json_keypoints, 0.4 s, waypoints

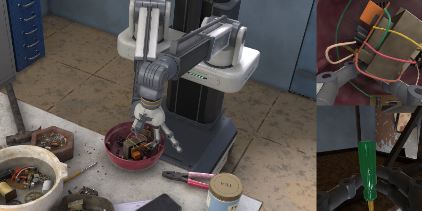R 728 199 666, 84 55 1, -55 84 -1, 14, tips 0 -16 145, 12 15 146, -12 14 146. L 730 208 808, 3 -1 -100, 5 -100 1, 50, tips 0 12 144, 12 -7 147, -12 -102 130. Camera 1684 701 1753, -72 -35 -60, -48 88 6
{"right": {"points": [627.6, 132.8, 665.0, 737.1, 184.7, 666.6, 718.5, 213.0, 666.2], "thumb": [0.0, -16.4, 144.8], "index": [11.5, 15.2, 145.7], "middle": [-11.5, 13.9, 146.0]}, "left": {"points": [727.1, 208.6, 928.2, 731.7, 172.8, 808.6, 728.5, 242.2, 807.9], "thumb": [0.0, 12.3, 144.4], "index": [11.5, -6.9, 146.7], "middle": [-11.5, -101.7, 129.8]}}

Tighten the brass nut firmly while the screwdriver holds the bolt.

{"right": {"points": [627.8, 132.9, 666.2, 733.6, 190.5, 668.0, 722.4, 207.5, 667.7], "thumb": [0.0, 4.9, 135.2], "index": [11.5, -2.8, 138.4], "middle": [-11.5, -0.9, 140.1]}, "left": {"points": [727.0, 208.7, 927.5, 731.4, 176.3, 807.8, 728.5, 238.9, 807.2], "thumb": [0.0, 7.2, 144.4], "index": [11.5, -5.7, 143.9], "middle": [-11.5, -100.9, 129.4]}}
